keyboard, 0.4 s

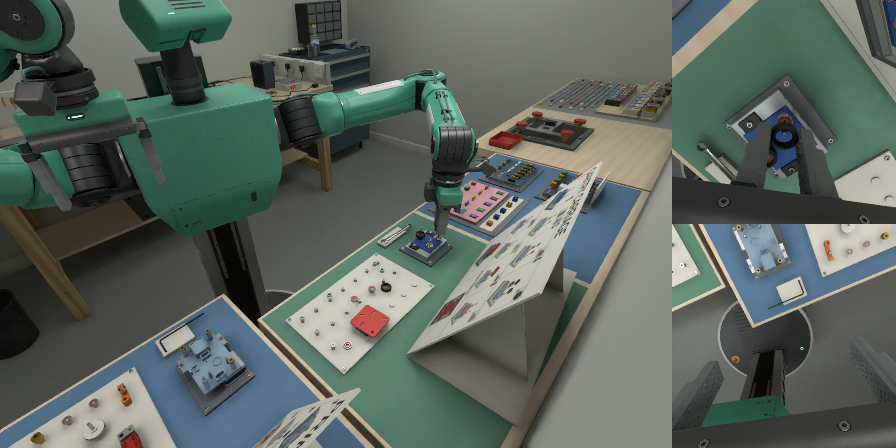R -328 215 419, 0 100 0, -85 0 -52, 110. L 229 484 662, 0 100 0, -6 0 -100, 23. Camera 556, -3 58 82, 100 5 0

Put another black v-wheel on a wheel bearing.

L> f19 x23
